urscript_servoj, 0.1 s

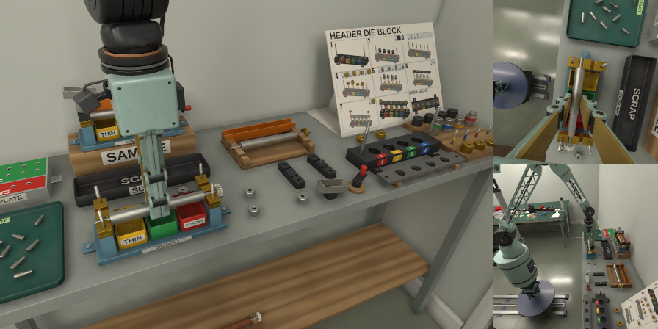R joints -13 38 113 0 29 103, 717 162 84, 0 0 -100, 100 0 0, 25. Torso joints 147. Base. Camera 235 219 472, 75 -36 -56, -42 -91 3
servoj([-0.2308, 0.6638, 1.9653, 0.0014, 0.5118, 1.7961])
rq_move(219)
set_torso([0.147])
set_base([0.000, 0.000, 0.0000])

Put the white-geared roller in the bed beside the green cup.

servoj([-0.2309, 0.6645, 1.9662, 0.0014, 0.5098, 1.7972])
rq_move(210)
